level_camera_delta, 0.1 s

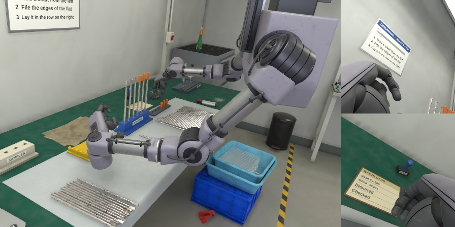R -8 536 1612, 4 100 -3, -73 5 68, 27, tips 15 26 124, 22 67 125, 5 68 125, -11 40 66, -27 38 59. L -182 447 1025, 30 9 95, 71 64 -29, 9, tips 15 -29 108, 22 -63 109, 5 -43 74, -11 -40 66, -27 -38 59. Base. Camera 646, 4 38 93, 99 -11 0

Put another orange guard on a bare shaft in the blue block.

R517522517502502503499t500500500i500500500r500500500l500500500 L500500500500500500499t500500500i500500500m500500499r500500500l500500500 B500500500
